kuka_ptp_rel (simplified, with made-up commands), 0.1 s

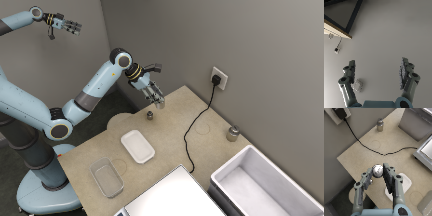R joints 21 17 101 -7 -95 -142, 552 -423 1081, 43 -40 -81, -68 -74 1, 28. L joints -2 32 98 71 -44 -26, 525 301 1019, 73 -49 -48, 40 87 -29, 104. Torso joints 617. Camera 170 -936 1803, 38 50 -78, 80 -61 1

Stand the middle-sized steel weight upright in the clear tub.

R: PTP_REL {A1 -3.20, A2 0.95, A3 3.20, A4 -0.48, A5 -1.44, A6 3.33}
R: GRIP(15.5)
